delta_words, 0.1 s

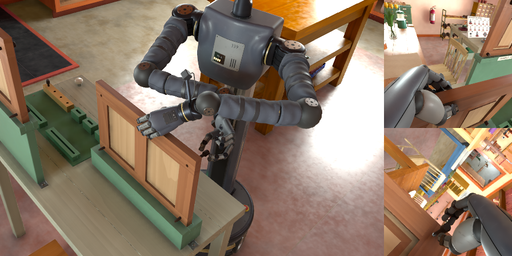R 129 842 877, -68 10 -73, 73 25 -64, 23, tips 15 28 124, 23 66 125, 6 66 125, -10 39 62, -22 39 56. L -66 814 969, -49 70 52, 76 6 64, 18, tips 17 -31 124, 22 -65 126, 4 -64 124, -13 -62 122, -27 -61 108. Base. Camera 1194, 6 65 76, 100 -10 0

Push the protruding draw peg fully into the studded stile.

R right 0 open 1t500500500i500500500m500500500r500500502l501500504 L left 1 down 2 tipaway 0 close 15t501469487i499516495m501511495r501504499l500501500 B500500500
